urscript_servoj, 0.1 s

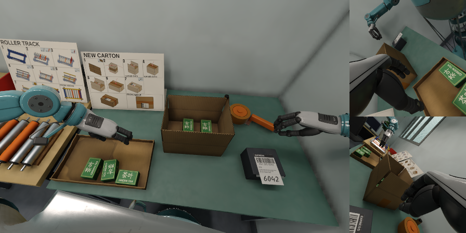R joints 24 44 -2 91 102 -82 -65, 462 -287 208, 13 40 -91, 27 86 42, 6, tips 15 37 124, 21 57 126, 4 58 125. L joints 97 89 -113 132 101 -43 -55, 321 268 187, 14 1 -99, -11 99 -1, 71, tips 15 -4 125, 21 -89 125, 4 -90 125. Torso joints 334. Base. Head 12 52. Camera 132 16 623, 60 13 -79, 21 -98 0
servoj([0.4178, 0.7679, -0.0273, 1.5890, 1.7780, -1.4318, -1.1381]) # right
rq_move(240) # right
set_thumb([0.015, 0.037, 0.124]) # right
set_index([0.021, 0.057, 0.126]) # right
set_middle([0.004, 0.058, 0.125]) # right
servoj([1.7006, 1.5505, -1.9641, 2.3071, 1.7590, -0.7450, -0.9586]) # left
rq_move(68) # left
set_thumb([0.015, -0.004, 0.125]) # left
set_index([0.021, -0.089, 0.125]) # left
set_middle([0.004, -0.090, 0.125]) # left
set_torso([0.334])
set_base([0.000, 0.000, 0.0000])
set_head([0.2100, 0.9083])

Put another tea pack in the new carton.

servoj([0.4182, 0.7683, -0.0282, 1.5895, 1.7767, -1.4317, -1.1372]) # right
set_thumb([0.015, 0.036, 0.124]) # right
set_index([0.021, 0.058, 0.125]) # right
servoj([1.6217, 1.7029, -2.0092, 2.2608, 1.8368, -0.7364, -1.2410]) # left
rq_move(67) # left
set_thumb([0.015, -0.004, 0.124]) # left
set_base([0.000, 0.000, -0.0003])
set_head([0.2078, 0.9071])
